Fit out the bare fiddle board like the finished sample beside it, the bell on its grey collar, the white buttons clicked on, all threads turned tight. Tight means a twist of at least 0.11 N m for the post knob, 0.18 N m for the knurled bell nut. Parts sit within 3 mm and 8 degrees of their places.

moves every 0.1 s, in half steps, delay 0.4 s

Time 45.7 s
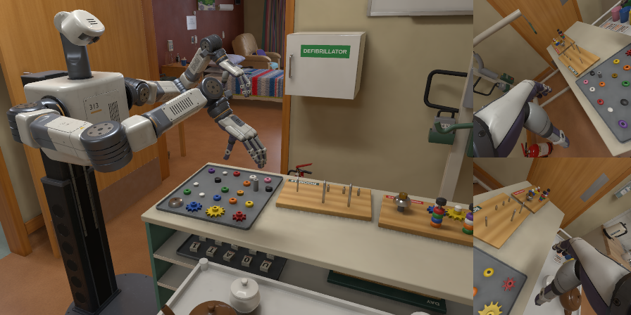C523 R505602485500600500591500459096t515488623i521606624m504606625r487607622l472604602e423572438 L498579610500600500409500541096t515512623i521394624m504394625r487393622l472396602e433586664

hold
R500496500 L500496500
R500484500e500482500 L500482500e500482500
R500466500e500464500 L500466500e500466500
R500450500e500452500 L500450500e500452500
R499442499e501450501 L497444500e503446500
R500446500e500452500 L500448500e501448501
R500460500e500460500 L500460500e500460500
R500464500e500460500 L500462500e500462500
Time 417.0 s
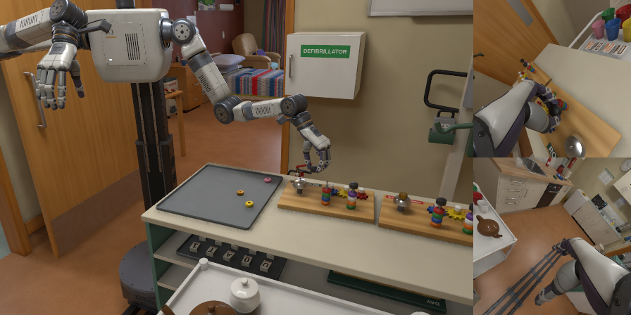C523 R393550468500600500495500400096t515488623i521606624m504606625r487607622l472604602e320520526 L567623513499600500423499564020t515471625i524436625m506436625r490457556l478458551e492591589

L504528498
L500510500
L499504501
hold
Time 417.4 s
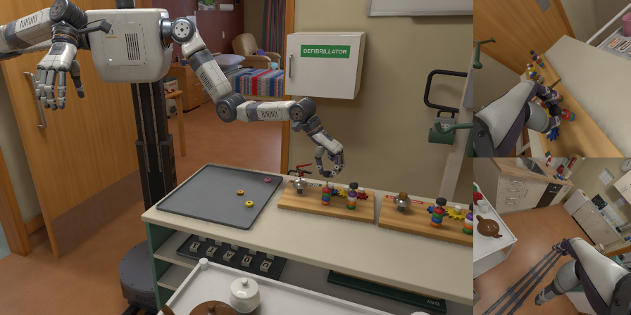C523 R393550468500600500495500400096t515488623i521606624m504606625r487607622l472604602e320520526 L575627508499600500413500550020t516471625i524436625m506436625r490457556l478458551e495587578

hold
hold
L500502500
hold
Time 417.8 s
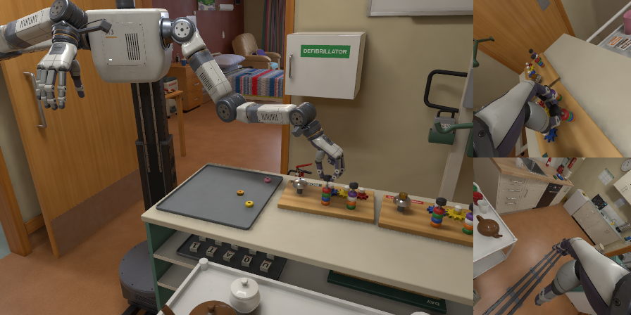C523 R393550468500600500495500400096t515488623i521606624m504606625r487607622l472604602e320520526 L575629508500600500413500550020t516471625i524436625m506436625r490457556l478458551e495587578

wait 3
L501502499
L503504500
L501506501
L500508500
L500510500
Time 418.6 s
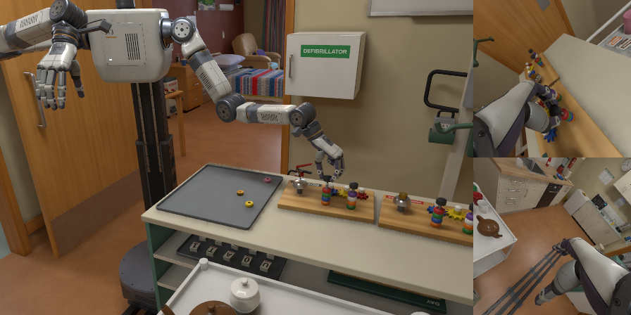C523 R393550468500600500495500400096t515488623i521606624m504606625r487607622l472604602e320520526 L575629508500600500413500550020t516471625i524436625m506436625r490457556l478458551e495587578

L500508500
L500506500
hold
hold
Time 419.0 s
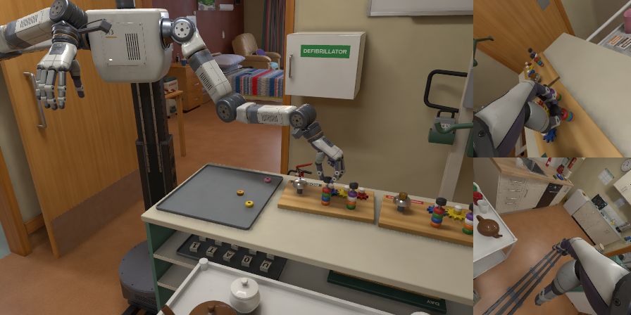C523 R393550468500600500495500400096t515488623i521606624m504606625r487607622l472604602e320520526 L575631508500600500413500550020t516471625i524436625m506436625r490457556l478458551e495587578

hold
L500502500500542500500t500487496
L500502500501582501500t500486496
L501502501500602500500
L501502501499604501500e564452510
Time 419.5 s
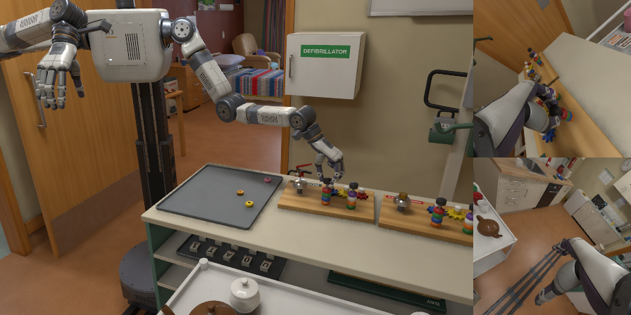C523 R393550468500600500495500400096t515488623i521606624m504606625r487607622l472604602e320520526 L575632508500600500413500550020t516472625i524437625m506437625r490457556l478458551e495587578

L501500501499602501500
L500500500499596501500
L501500501497566500500
hold
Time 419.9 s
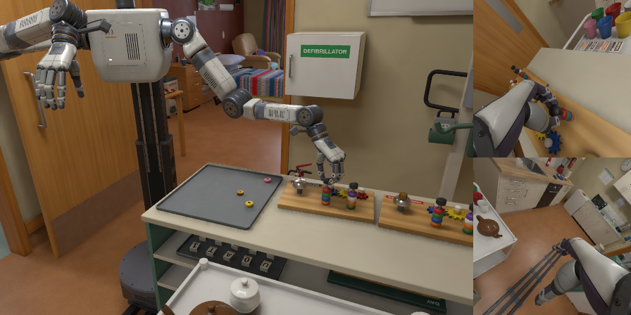C523 R393550468500600500495500400096t515488623i521606624m504606625r487607622l472604602e320520526 L575632508500600501443499582020t516471625i524437625m506437625r490457556l478458551e503583584

L500500503500506500500
hold
L501500501t499488497m500506498r500499499
Lt499487497i499507498
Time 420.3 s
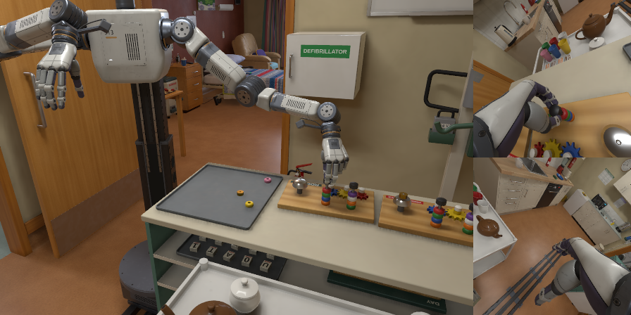C523 R393550467500600500495500400096t515488623i521606624m504606625r487607622l472604602e320520526 L575632508500600500502500600020t516471625i524437625m506437625r490457556l478458551e514570578

hold
L500500500500498500500t499492498i499504499m500504499
L500500500500494500500t500499500i500501500m500501500
L500500500500476500500t500502500i500498500m500498500
L500502500501442501500t500504500i500496500m500496500
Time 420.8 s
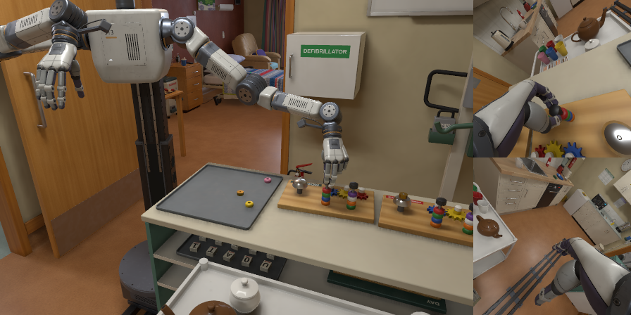C523 R393550468500600500495500400096t515488623i521606624m504606625r487607622l472604602e320520526 L575632508500600500505500600020t516471625i524436625m507436625r490457556l478458551e515569577

L500502500501412501500i500496500e448568539
L497500500500400500500
L497498497500398500500r500501502l500501501
L498500496501398499500m500499500r500502506l500502504e437538468
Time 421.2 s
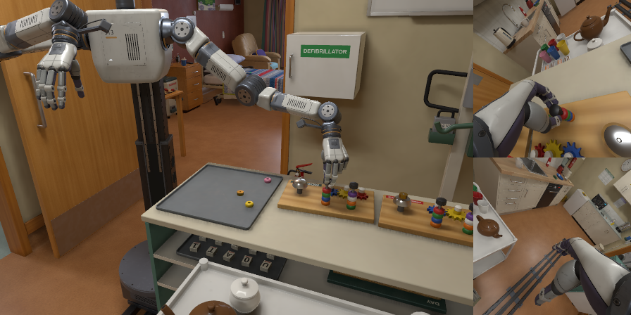C523 R393550468500600500495500400096t515488623i521606624m504606625r487607622l472604602e320520526 L576632508500600500498500600022t516473625i524435626m507435625r490457556l478458551e514571579

L498500496501398499500t499500500r500502504l501503504
L498500496501398499500r500502506l501501505
L500498497501398499500r500501505
L500500497501396501500r500501505l500500503
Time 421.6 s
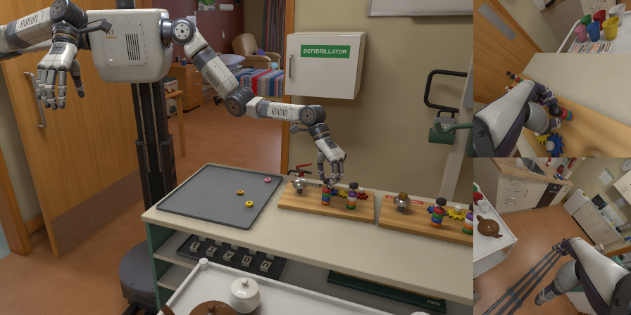C523 R393550468500600500495500400096t515488623i521606624m504606625r487607622l472604602e320520526 L575632508499600500438499578029t516475625i524432626m507432625r490457556l478458551e503584584

L500500497501396501500r500500502
L498500496503400500500r500500501l500500502
L500498497503414500500
L499498499503448500500l501500501
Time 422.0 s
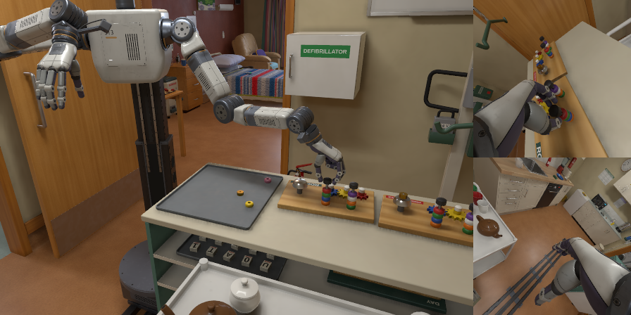C523 R393550468500600500495500400096t515488623i521606624m504606625r487607622l472604602e320520526 L575632508500600499402500519029t515476625i524431626m507431625r490460563l478460557e492586572

hold
hold
L499498501500500500500
L500500500
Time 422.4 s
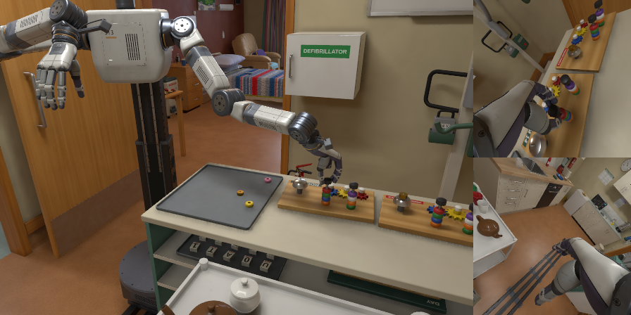C523 R393550468500600500495500400096t515488623i521606624m504606625r487607622l472604602e320520526 L575632507500600499412500453029t515476625i524431626m507431625r490460565l478461559e494574554

Lt500496500i499504500m500503500
Lt500493500i499506500m500505500
Li500506500m500505500
Lt500499500i500505500m500505500
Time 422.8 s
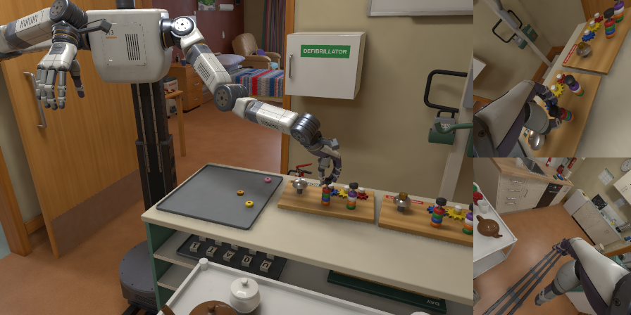C523 R393550468500600500495500400096t515488623i521606624m504606625r487607622l472604602e320520526 L575631508500600500416500446029t515476625i524431626m507431625r490460566l479461559e495571552

Lt500495498i500502499m500502499
Lt501490497i499504498m499504498r500500498l500500498
Lt501484495i499505498m499505497r500500497
Li499506498l501500497
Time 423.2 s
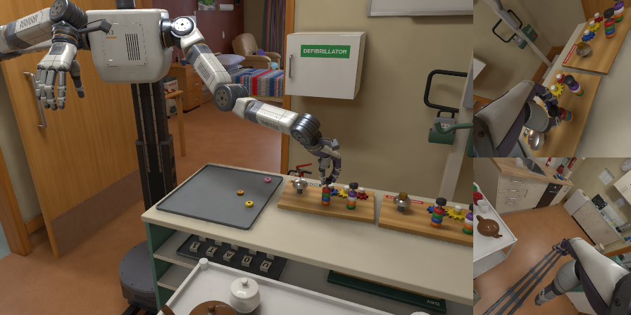C523 R393550468500600500495500400096t515488623i521606624m504606625r487607622l472604602e320520526 L575632507500600500416500446022t515472625i524436626m507434626r490460566l479461559e495571552

L499498504500502500500m500506497r500500497
L499500504500528500500t501487497m500506498r500500497l501499498
L499500504500562500500t500487497l500500498
L499500504500590500500r500500497l500500498
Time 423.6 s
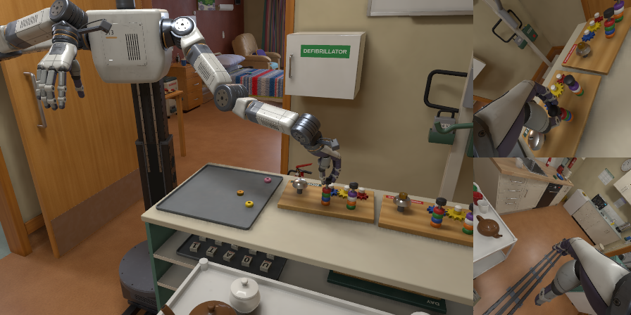C523 R393550468500600500495500400096t515488623i521606624m504606625r487607622l472604602e320520526 L575632507500600500416500446020t515471624i524437625m506435625r490460564l479461558e495571552

L500500506500600500500
L502500504500604500500i499507498r500499497l500499498
L502502504500606500500e527526588
L502502504499604499500
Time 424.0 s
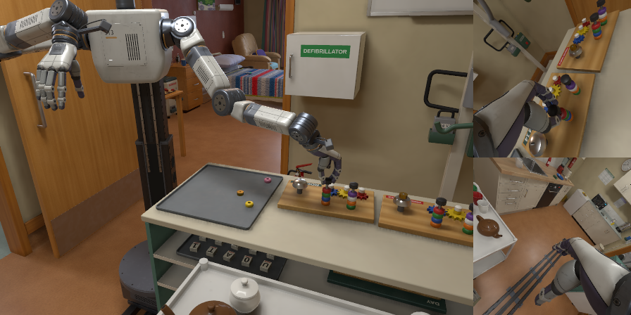C523 R393550467500600500495500400096t515488623i521606624m504606625r487607622l472604602e320520526 L575632507500600500407500463020t516471624i524437625m506435625r491460561l479460555e492577557

L503502506497606500500t499487496r499499498l500499498
L504502504499606501500
L504502504499606501500
L504502504497604500500r500498499
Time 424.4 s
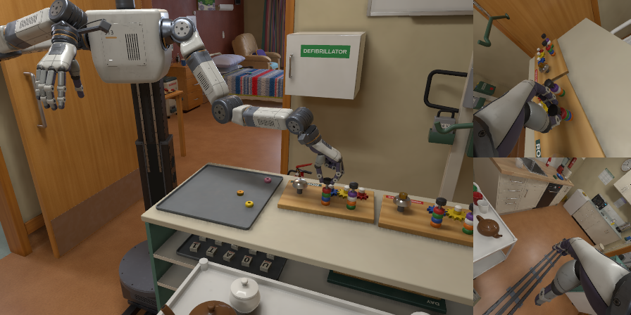C523 R393550468500600500495500400096t515488623i521606624m504606625r487607622l472604602e320520526 L575632508500600501405499532019t516470625i524437625m506435625r491459558l479460553e493587573

L506502503497598500500
L504500501497582500500
L504500501497548500500
hold
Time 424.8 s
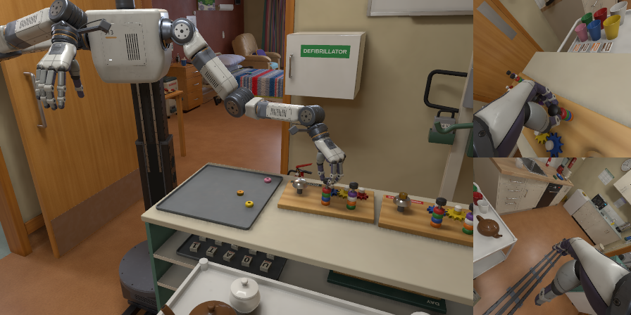C523 R393550468500600500495500400096t515488623i521606624m504606625r487607622l472604602e320520526 L575632508500600501452499588019t516470624i524437625m506435625r490458556l478459551e505582584

Lt498487496
hold
Lt498490497i499506498m500505498
L503500500500496500500t500496499i499502499m500502499
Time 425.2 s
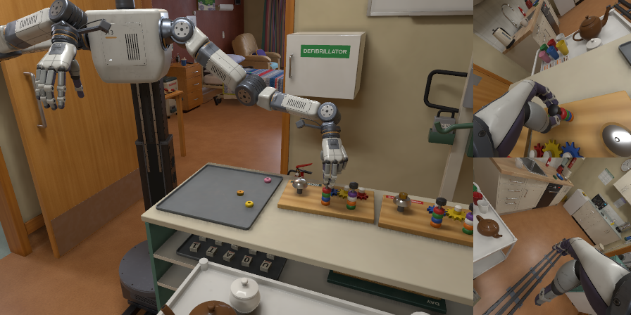C523 R393550468500600500495500400096t515488623i521606624m504606625r487607622l472604602e320520526 L575632508500600500504500600019t516470624i524437625m506435625r490457556l478459551e515570579

L503500500501488499500t500501500i500499500m500499500
L501502499503460500500t501503500i500497500m500497500e473540526
L500502500501426501500t500504500i500496500m500496500
L499502501500404500500t500503500
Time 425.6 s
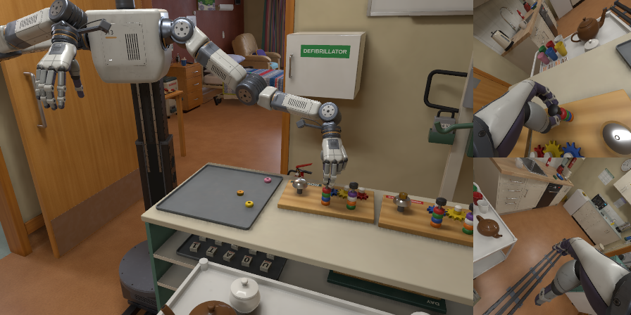C523 R393550468500600500495500400096t515488623i521606624m504606625r487607622l472604602e320520526 L575632508500600499505501600020t516470624i524437625m506435625r490457556l478459551e515569578

L499498499499398499500m500499500e437558512
L500498497499396499500
L498500496500396500500i500499500r500501501l500500501
L500502497500398500500r500502504l500501503
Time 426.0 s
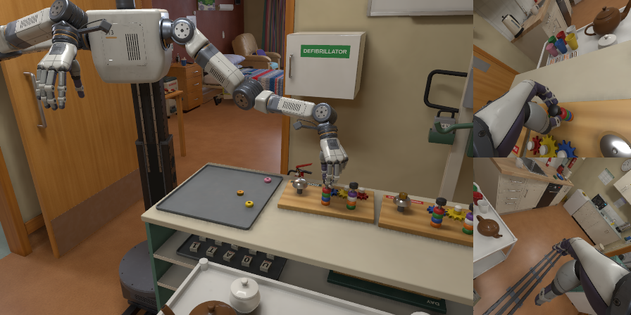C523 R393550468500600500495500400096t515488623i521606624m504606625r487607622l472604602e320520526 L575632508499600501478499598025t516473624i524434625m506432625r490457556l478459551e510577583

L498500496501398501500
L500500497503398500500t499500500r500502507l501502506
L500500497503398500500r500501505l500501504
L500502497503398500500r500500504l500500503
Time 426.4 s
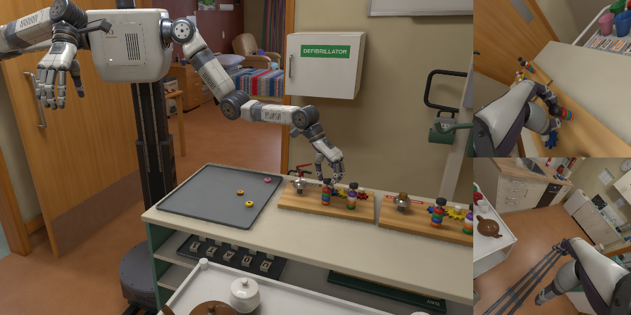C523 R393550468500600500495500400096t515488623i521606624m504606625r487607622l472604602e320520526 L575632508500600500419500559029t516475624i524432625m506431625r490457556l478459551e498586582

L498500496501402501500r500500502l500500502
L499498499503428500500r500500502
L499498501503466500500r500500502
Ll501500501
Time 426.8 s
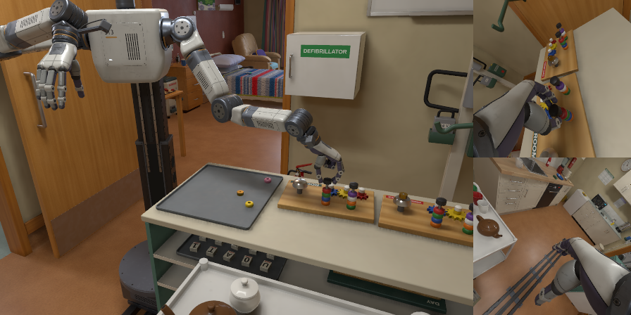C523 R393550468500600500495500400096t515488623i521606624m504606625r487607622l472604602e320520526 L575632508500600499400500492029t515475624i524431625m506431625r490460563l479461557e491583566

hold
hold
Lt500495500i500504500m500505500
hold
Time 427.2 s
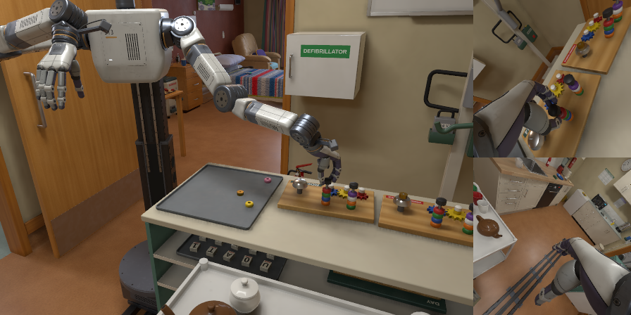C523 R393550467500600500495500400096t515488623i521606624m504606625r487607622l472604602e320520526 L575632507500600500416500446029t515475624i524431625m506431625r490460565l478461559e495571553

Lt500495500i500505500m500505500
Lt500501500i500505500m499500500
Lt500497499i499501500m500502499
Lt501492498i499503499m500504499r500500498l500500499
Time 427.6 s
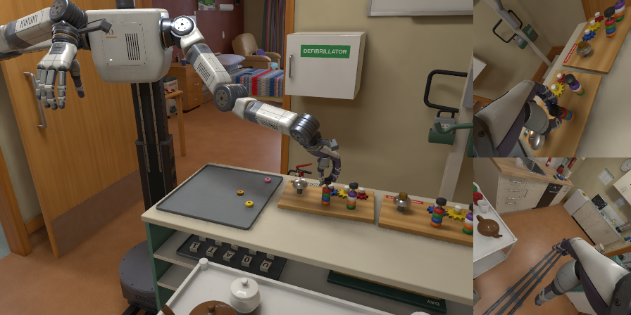C523 R393550468500600500495500400096t515488623i521606624m504606625r487607622l472604602e320520526 L575632508500600500416500446028t515474624i524431625m506432625r490460566l479461559e495571553

Lt501490498m500504499r500500497l500500497
Lt501492498
Lt501492498r500500497
Li499504499m500504498r500500497l501499498
L500500500500512500500l501499498
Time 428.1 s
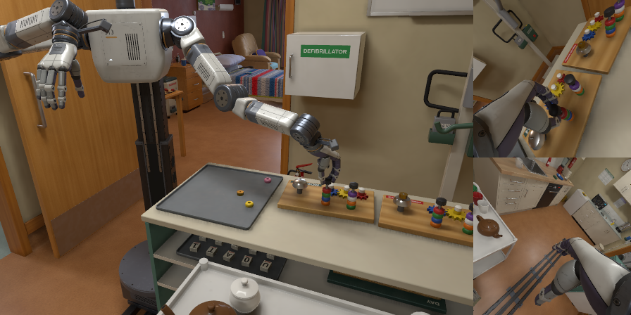C523 R393550468500600500495500400096t515488623i521606624m504606625r487607622l472604602e320520526 L575632508500600500416500446022t515472624i524435626m506435625r490459566l479461559e495571553

L500500500499546501500r500500497l501499498
L499500501499578501500l500500498
L499500501499596499500t501492498r500500497l500500498
L499500501499602499500t500491498i500505499l500500498
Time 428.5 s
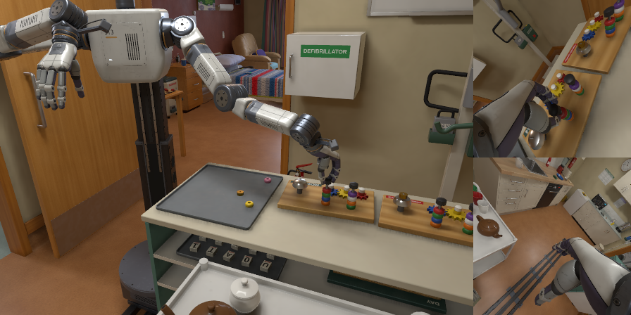C523 R393550468500600500495500400096t515488623i521606624m504606625r487607622l472604602e320520526 L575632508500600500416500446020t515471624i524435625m506436625r490460561l479460555e495571553

L500500500500602500500t500490497m500505498r499499498e520534587
L500500500500604500500t500490497i499506498l500499499
L500500500500604500500t500489497i499507498m500506498
L500500500499604501500r500499499l500499499
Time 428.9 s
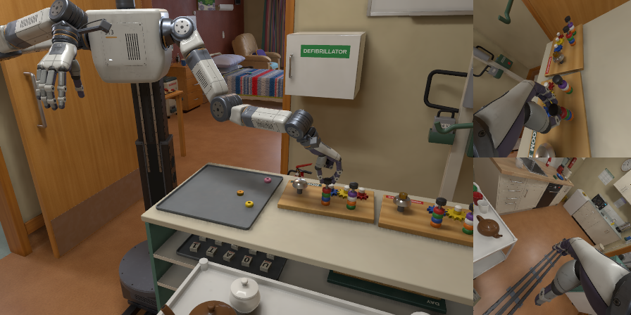C523 R393550468500600500495500400096t515488623i521606624m504606625r487607622l472604602e320520526 L575632508500600500400500497020t516470624i524434625m506436625r491460558l479460553e491583564

L500500500499604501500l500499499
L500498500499604501500r500499499
L500498500499602501500
L500498500499596501500
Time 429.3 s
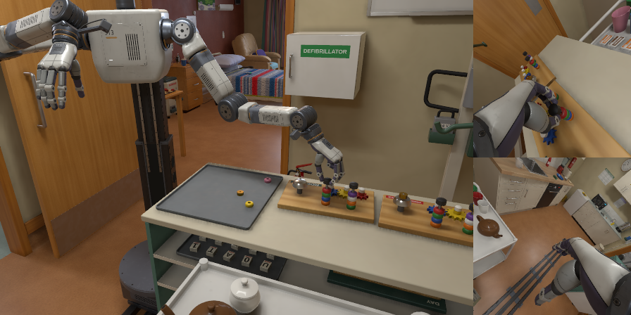C523 R393550468500600500495500400096t515488623i521606624m504606625r487607622l472604602e320520526 L575632508500600501424500564020t515470624i524434625m506436625r490459557l479459552e497587580

L499498499497564503500
L497496500499528501500
hold
hold
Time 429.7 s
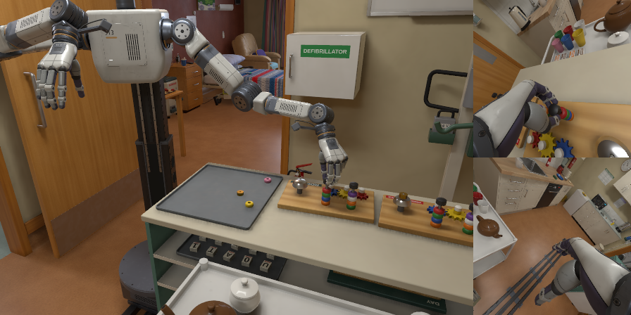C523 R393550468500600500495500400096t515488623i521606624m504606625r487607622l472604602e320520526 L575632508500600501485499599020t515470624i524435625m506436625r490458556l478458551e510577584

L499498501500494500500t501491498i499504499m500504499r500499500
L499498499500484500500t500497499i500502499m500502499
L499498499500452500500t500501500i500499500m500499500r500501500e469546531
L499500499500420500500t500503500i500497500m500497500r500501500
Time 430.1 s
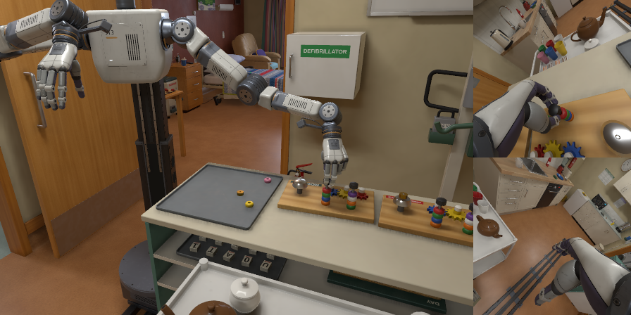C523 R394550468500600500495500400096t515488623i521606624m504606625r487607622l472604602e320520526 L575632508500600500505500600020t514470624i524435625m506436625r490458556l478458551e515569579

L499500501500402500500t501503500i500496500m500496500
L497500500501398499500t501502500i500497500e439556507
L499500499501396499500i500499500
L498500496501396499500
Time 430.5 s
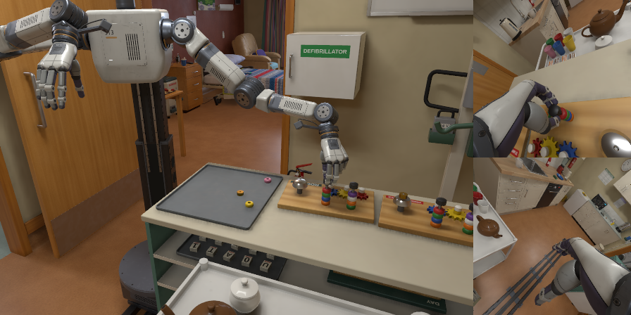C523 R393550468500600500495500400096t515488623i521606624m504606625r487607622l472604602e320520526 L575632508499600500483500599023t513472624i524435625m506435625r490458556l478458551e513573582

L501498496501396499500
L500498497501396499500t501501500r500502503l500501501
L501500499501396499500r500501506l501502505
L501500499501398499500r500501505l500502504
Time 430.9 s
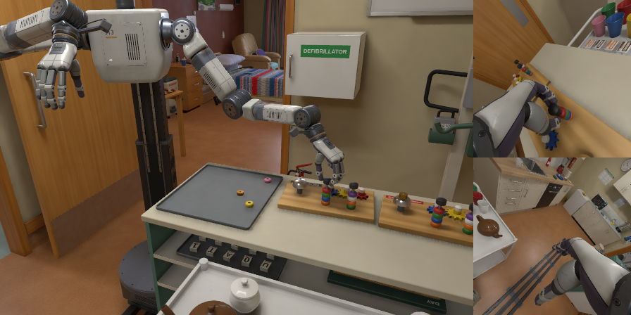C523 R393550468500600500495500400096t515488623i521606624m504606625r487607622l472604602e320520526 L575632508499600500423499564028t514474624i524431625m506431625r490458556l478458551e501585584

L501498499501398499500l501502506
L500498497504404498500r500500502l500501504
L500498500504436498500r500500502l501501504
Lr500500502l500500502
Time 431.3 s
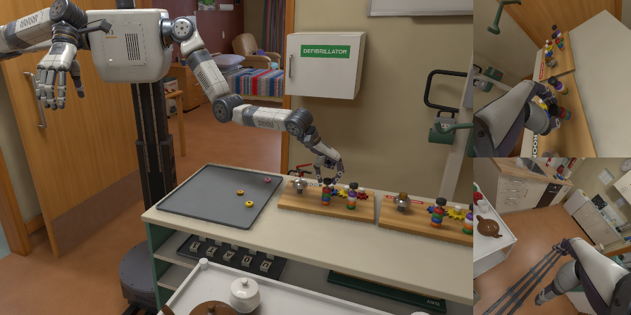C523 R393550468500600500495500400096t515488623i521606624m504606625r487607622l472604602e320520526 L575632508499600499400499497029t515475624i524431625m506431625r490460560l479460554e492585570

Lr500500502
Lr500500502
L500498500r500500502
hold
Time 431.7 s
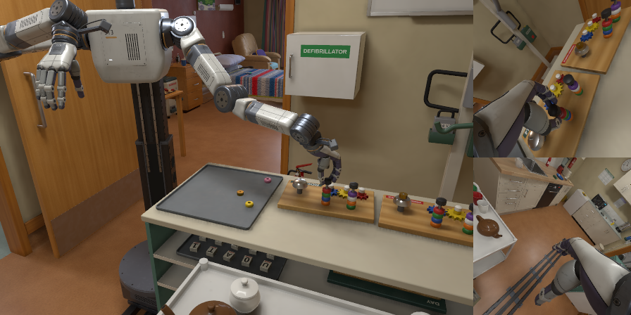C523 R393550467500600500495500400096t515488623i521606624m504606625r487607622l472604602e320520526 L575632507500600500416500446029t515475624i524431625m506431625r490460563l479461559e495572553

hold
L500500497
hold
hold
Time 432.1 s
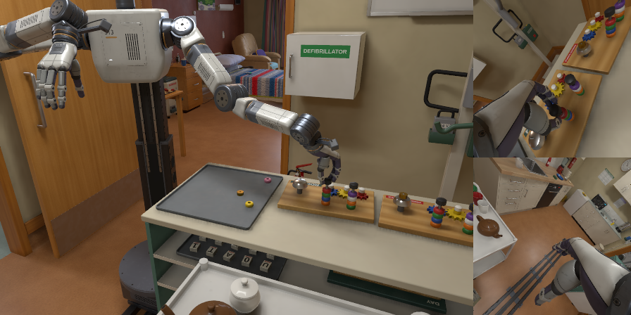C523 R393550468500600500495500400096t515488623i521606624m504606625r487607622l472604602e320520526 L575632508500600500416500446029t515475624i524431625m506431625r490460565l479461559e495571553

hold
Lt500496500i500504500m500504500
hold
Lt500496500i500504500m500504500
